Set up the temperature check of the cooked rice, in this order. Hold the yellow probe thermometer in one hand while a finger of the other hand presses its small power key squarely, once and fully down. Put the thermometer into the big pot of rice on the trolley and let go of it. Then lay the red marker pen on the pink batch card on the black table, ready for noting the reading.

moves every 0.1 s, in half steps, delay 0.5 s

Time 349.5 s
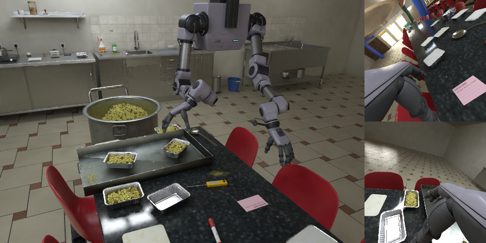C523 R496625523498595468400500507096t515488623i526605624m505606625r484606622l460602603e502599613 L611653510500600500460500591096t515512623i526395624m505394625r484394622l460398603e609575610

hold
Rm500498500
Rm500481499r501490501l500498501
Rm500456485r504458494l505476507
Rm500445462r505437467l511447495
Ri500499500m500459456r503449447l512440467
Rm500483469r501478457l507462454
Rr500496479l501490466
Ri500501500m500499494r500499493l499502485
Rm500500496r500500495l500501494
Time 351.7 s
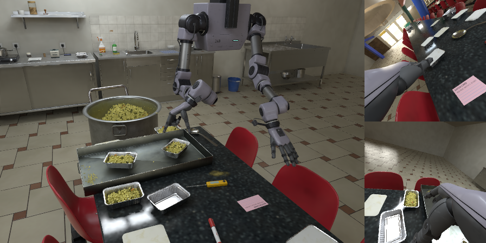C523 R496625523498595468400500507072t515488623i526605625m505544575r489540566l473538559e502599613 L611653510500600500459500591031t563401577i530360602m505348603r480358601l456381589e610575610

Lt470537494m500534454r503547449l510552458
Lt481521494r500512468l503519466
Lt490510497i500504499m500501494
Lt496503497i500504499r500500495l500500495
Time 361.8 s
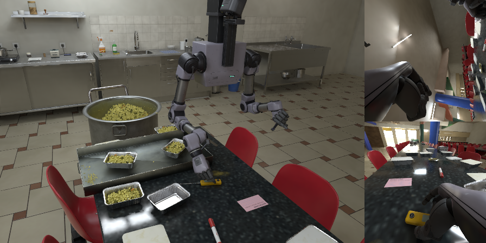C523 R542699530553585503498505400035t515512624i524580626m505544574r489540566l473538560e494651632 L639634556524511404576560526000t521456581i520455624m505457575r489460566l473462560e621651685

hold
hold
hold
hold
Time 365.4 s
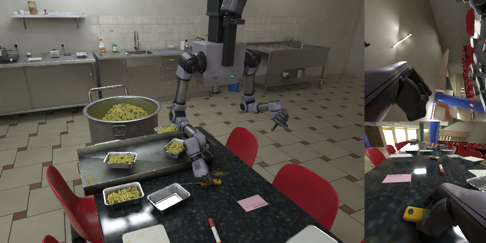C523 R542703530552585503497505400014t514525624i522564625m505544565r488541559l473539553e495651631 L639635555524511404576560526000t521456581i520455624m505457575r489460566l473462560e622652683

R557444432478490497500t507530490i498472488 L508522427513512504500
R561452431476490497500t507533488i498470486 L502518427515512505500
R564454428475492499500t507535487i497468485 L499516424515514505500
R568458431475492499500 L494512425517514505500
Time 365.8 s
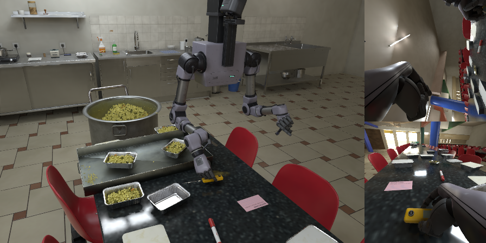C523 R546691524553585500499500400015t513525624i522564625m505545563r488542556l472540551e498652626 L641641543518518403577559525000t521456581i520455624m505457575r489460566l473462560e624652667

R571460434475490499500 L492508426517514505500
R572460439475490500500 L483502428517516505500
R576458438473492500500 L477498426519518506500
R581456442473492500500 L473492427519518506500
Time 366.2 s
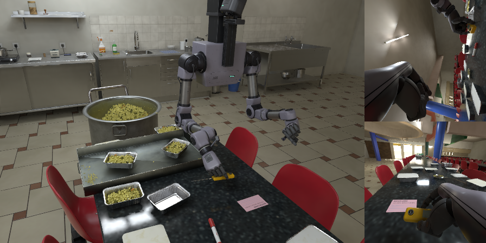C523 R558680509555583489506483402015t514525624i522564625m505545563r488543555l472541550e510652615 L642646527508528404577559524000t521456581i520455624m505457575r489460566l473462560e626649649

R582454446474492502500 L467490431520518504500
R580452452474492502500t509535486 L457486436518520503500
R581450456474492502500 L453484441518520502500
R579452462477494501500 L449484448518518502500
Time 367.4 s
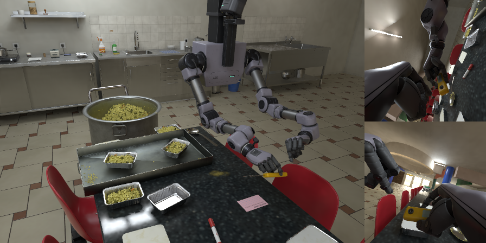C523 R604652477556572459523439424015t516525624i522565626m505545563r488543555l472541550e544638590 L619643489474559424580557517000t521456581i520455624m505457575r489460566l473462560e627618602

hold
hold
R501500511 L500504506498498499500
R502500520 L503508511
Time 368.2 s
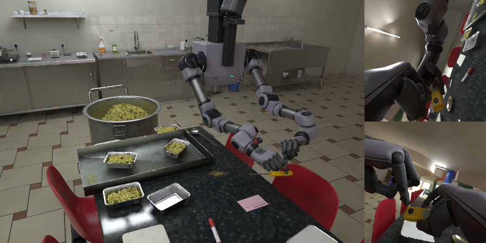C523 R606651476556571457524437426015t516525624i522565626m505545563r488543555l472541550e545638590 L614643486472561426581556516000t521456581i520455624m505457575r489460566l473462560e626616600

L503508497
L502508492
L503508490
L502510492
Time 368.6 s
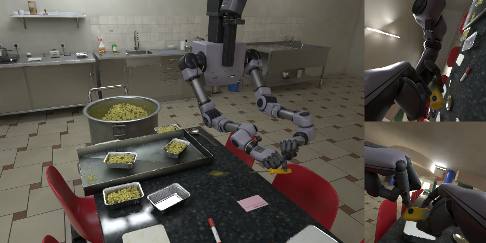C523 R606650481556571457524437426015t516525624i522565626m505545563r488543555l472541550e546640595 L615646489474561425581556517000t521456581i520455624m505457575r489460566l473462560e624620603

L502510492
L502508492
L502506494
L502506494i500498501
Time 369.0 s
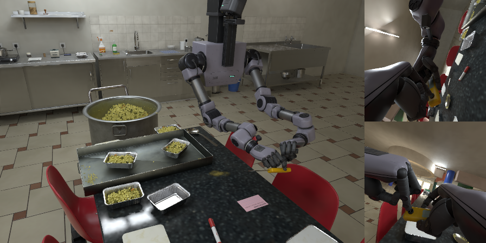C523 R607651482556571457524437426015t516525624i522565626m505545563r488543555l472541550e546640595 L615647488474561425581556517000t521456581i520455624m505457575r489460566l473462560e626618602

R499498502
Li500497501
hold
hold
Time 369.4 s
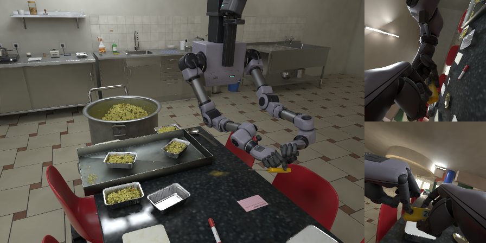C523 R607651482556571457524437426015t516525624i522565626m505545563r488543555l472541550e546640595 L615649487474561425581556517000t521456581i520455624m505457575r489460566l473462560e627615600

L497496503i500497501
L497488510
L495482517
R497500501502500501500 L497478524
R489504503504500499500 L513484538498498499500i500499500
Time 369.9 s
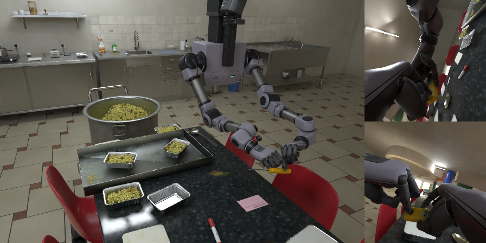C523 R606651481556571457524437426015t515525624i522565626m505545563r488543555l472541550e547640595 L616650486473561425581556517000t521456580i520454624m505457575r489460566l473462560e628614599

R477510507508502496500 L534498552497494497500i500501500
R460520515511502493500 L546520569497492495500i500499500
R445526523516502490500 L549534578496492492500i500499500
R431528533521500488500 L545542583496492492500
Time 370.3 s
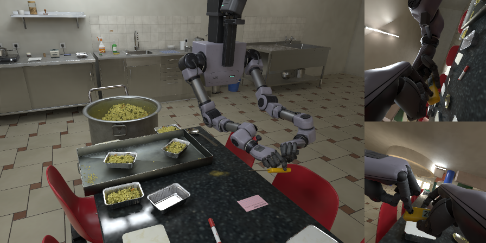C523 R606651482556571457524437426015t516525624i522565626m505545563r488543555l472541550e546640595 L615647489474561425581556517000t521456580i520453625m505457575r489460566l473462560e624621604

R422528543525500487500 L542544588497490491500
R421524553525498487500t507527491i498473488 L534542592497492489500
R422520562525496487500t506521494i498478491 L528540597498492487500
R430514568527494487500t506525492i498475489 L521536599498494487500
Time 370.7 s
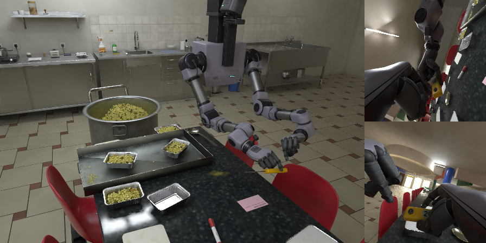C523 R600653484558571461521441422015t516525624i522565626m505545563r488543555l472541550e541643598 L623648501479560423582553520000t521456580i520453624m505457575r489460566l473462560e624634617

R439508573526492489500t505528491i498472488 L515532599498496487500
R448502578526490489500t504532489i498470486 L510526602496498486500
R453500584526488491500t504535487i498467484 L503520604497498484500
R458496587527486494500 L494516605498500485500
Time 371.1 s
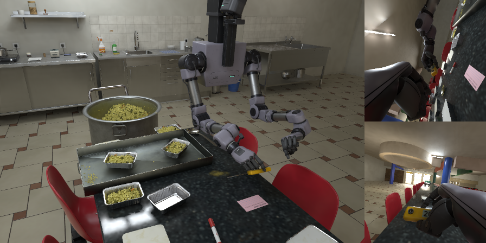C523 R585659494566571474516453413015t517525624i522565626m505545563r488543555l472541550e525650606 L632656520489560421585547524000t521456580i520453624m505457575r489460566l473462560e624645636

R464492587525484495500 L489510603498502485500
R476490578522486496500 L485502589498504487500
R481492567520488498500 L484498577497504489500
R488494551513490498500 L487496557499504491500
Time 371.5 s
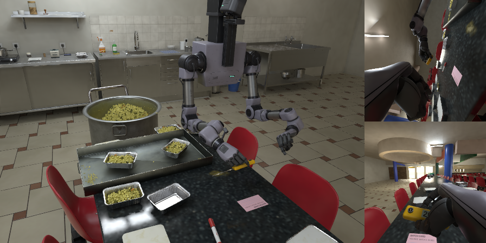C523 R573660511572568491518469407016t518524625i522564625m505545563r488543555l472541550e508652616 L635662541497558419588539525000t521456580i520453624m505457575r489460566l473462560e623652658

R491494535509492499500 L488496538
R497496518 L494498519499502497500
R498498506502498501500
hold
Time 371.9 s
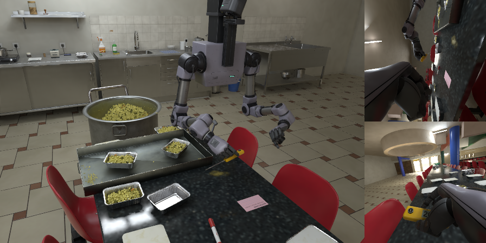C523 R566659530575566509526484405015t517524625i522564625m505545563r488543555l472541550e495651623 L633664562503557418592530524000t521456580i520453624m505457575r489460566l473462560e622652679

hold
hold
B497498496
Rt504535487 B492496489
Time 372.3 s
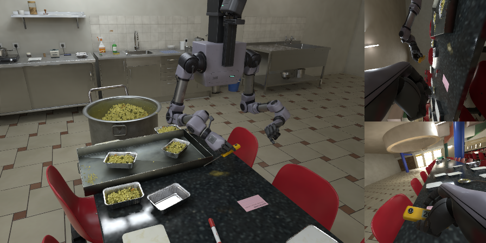C523 R565658537574565516530489405015t517524625i522564625m505545563r488543555l472541550e491651625 L631663569503556417594527522000t521456580i520453624m505457575r489460566l473462560e622651685

L497500501 B487493481
B481490472
B475487465
B470485458
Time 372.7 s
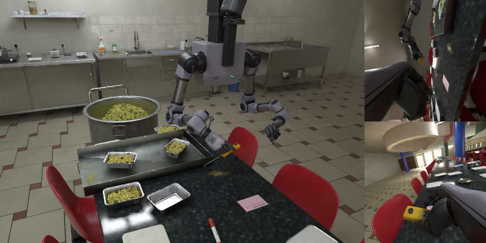C523 R565658537574565516530490405015t517524625i522564625m505545563r488543555l472541550e490651625 L631663569503556417594527522000t521456580i520453624m505457575r489460566l473462560e621651685

B465482451
B461480443
B456479437
B452477431
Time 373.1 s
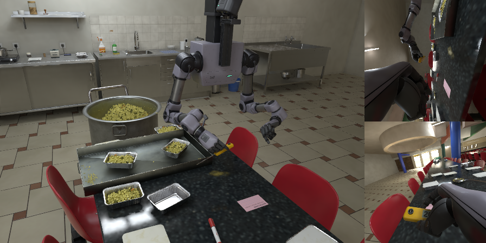C523 R551657541575565512524489403015t515524624i522564625m505545563r488543555l472541550e481651636 L620663569498556417595527516000t521456580i520453624m505457575r489460566l473462560e617651686

B448475427
B446474424
B443474421
B441473417
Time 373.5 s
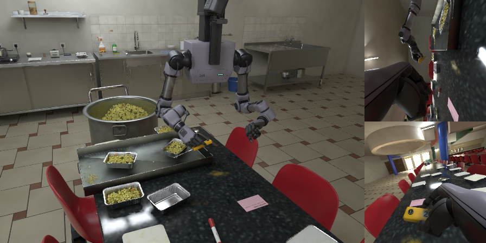C523 R521657554576565500509489401015t515524624i522564625m505545563r488543555l472541550e465651660 L593663572485556419596527501000t521456580i520453624m505457575r489460566l473462560e607651688

B441473417
B440472415
B440472416
B440472415
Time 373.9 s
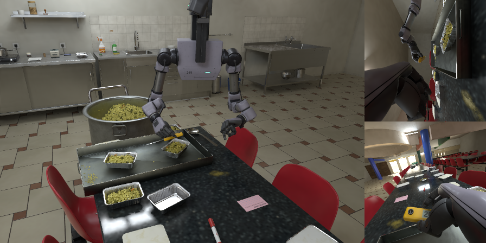C523 R481657582574565484487489401015t515524624i522564625m505545563r488543555l472541550e450651699 L555663583468556424594527480000t521456580i520453624m505457575r489460566l473462560e594651693

B440472416
Rt508535487 B441473418
B444474421
B448475426
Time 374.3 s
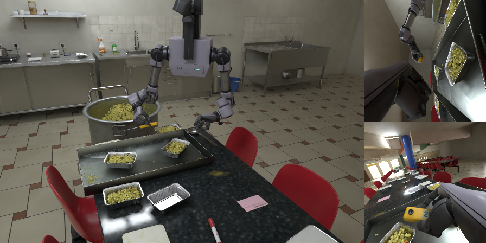C523 R445657623568565466463490408015t515524624i522564625m505545563r488543555l472541550e444651743 L517663606450556434587527458000t521456580i520453624m505457575r489460566l473462560e582651703

B450476429
B454478434
B458479440
B463481448
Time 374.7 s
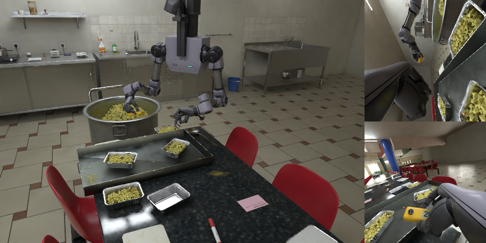C523 R420658671558565450442490419015t516524625i522564625m505545563r488543555l472541550e448651787 L486663637436556448574527438000t521456580i520453624m505457575r489460566l473462560e573651715

B467483453
B473486461
B477489467
B483491475
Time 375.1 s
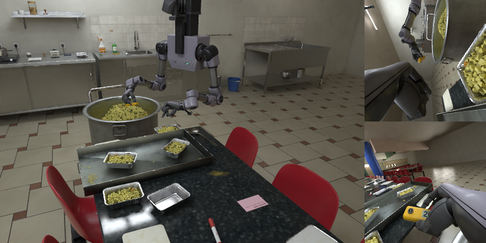C523 R409658714546565440427490433015t517524625i522564625m505545563r488543555l472541550e460651821 L467663667427556462560527424000t521456580i520453624m505457575r489460566l473462560e567651725

B489494484
B495497492
Rt505535487
hold
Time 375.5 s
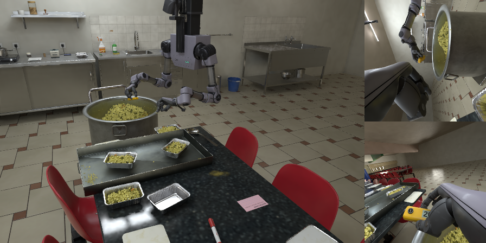C523 R407658742538565434419490443015t517524625i522564625m505545563r488543555l472541550e470651841 L458663688422556472549527417000t521456580i520453624m505457575r489460566l473462560e565651733

hold
hold
R485516508502504501500
R470534516504506501500
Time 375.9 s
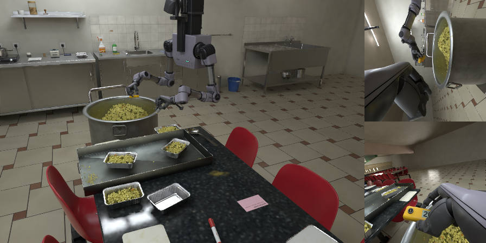C523 R407658751535565432416490446015t517524625i522564625m505545563r488543555l472541550e473651845 L455663696421556476545527415000t521456580i520453624m505457575r489460566l473462560e565651734

R454548526508510502500
R445556535510512503500
R441560540510512503500
R443558543509512505500
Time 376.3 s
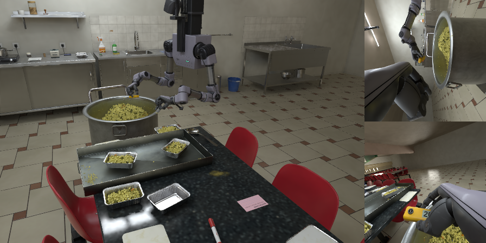C523 R406658751535565432416489446015t516524625i522564625m505545563r488543555l472541550e472650845 L455663695421556476545527415000t521456580i520453624m505457575r489460566l473462560e565651734

R441554549509514505500
R444550552508514507500
R443550555510514507500
R447544555510514507500
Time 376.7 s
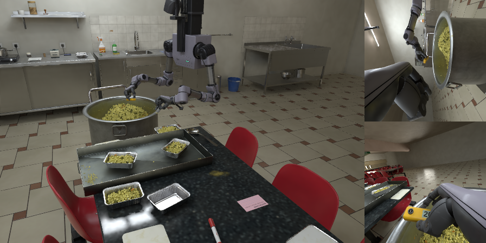C523 R396669757530569434413491452015t516524625i522564625m505545563r488543555l472541550e467648851 L455663695421556476545527415000t521456580i520453624m505457575r489460566l473462560e565651734

R453536550508512507500
R465526539506510506500
R478516523
hold
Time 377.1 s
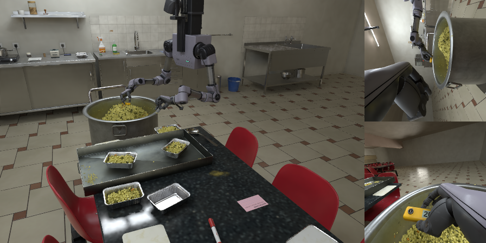C523 R384680768521574436409491460015t516524625i522564625m505545563r488543555l472541550e462645857 L455663695421556476545527415000t521456580i520453624m505457575r489460566l473462560e565651734

Rt506528491i498474488
Rt505519495i498481493m500500499r500501500
Rt504517496i498484494
hold
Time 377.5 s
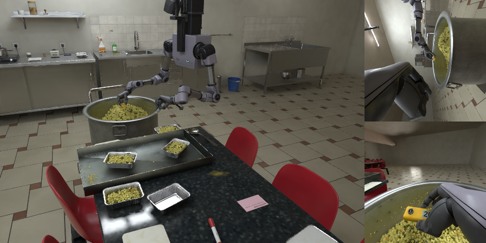C523 R375687778513578439407489466015t516524625i522564625m505545563r488543555l472541550e459644860 L455663695421556476545527415000t521456580i520453624m505457575r489460566l473462560e565651734

Rm500500501
R501500498
hold
hold
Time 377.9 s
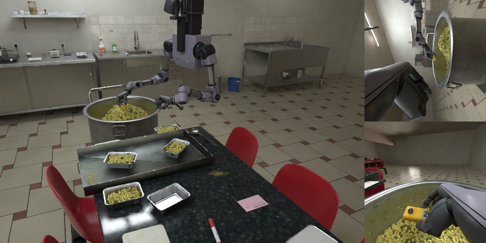C523 R374688778513578439406489466016t517524625i522564625m505545562r488543555l472541550e459644860 L455663695421556476545527415000t521456580i520453624m505457575r489460566l473462560e565651734

hold
R502522492503500499500
R506548481506502495500
R511572464508502494500
